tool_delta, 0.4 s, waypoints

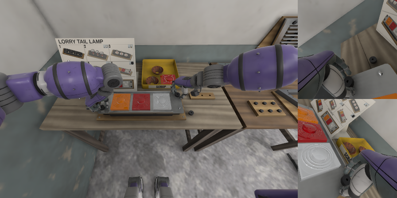R 157 454 359, 0 100 0, -59 0 81, 33, tips 15 23 124, 23 71 125, 6 71 125, -10 40 66. L -238 456 277, 0 100 0, 97 0 24, 32, tips 15 -23 124, 24 -70 125, 6 -71 125, -10 -40 66. Base. Head 0 54. Camera 514, 0 81 58, 100 0 0

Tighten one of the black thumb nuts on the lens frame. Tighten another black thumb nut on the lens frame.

R499501501500500501499t500502500i500498500m500498500r500500500 L500500500500500501497t500497500i500502500m501503500r500500500 B500500500 E500499
